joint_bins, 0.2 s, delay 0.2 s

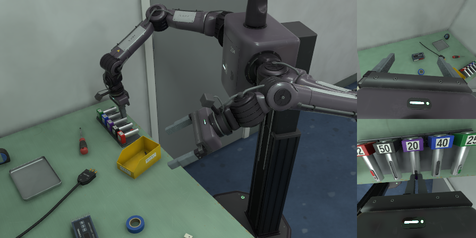R joints 94 35 -125 71 -67 15 -76, 530 -299 69, -12 -5 -99, 39 -92 0, 7. L joints 83 127 -61 133 -42 14 -70, 430 419 447, 85 -16 -50, -13 -99 9, 110. Torso joints 779. Base. Camera 547 1085 1021, -16 -79 -59, -98 21 -2

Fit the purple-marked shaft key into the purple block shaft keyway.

127 129 129 128 131 127 128 0 128 128 128 128 128 128 128 255 128 128 128 128
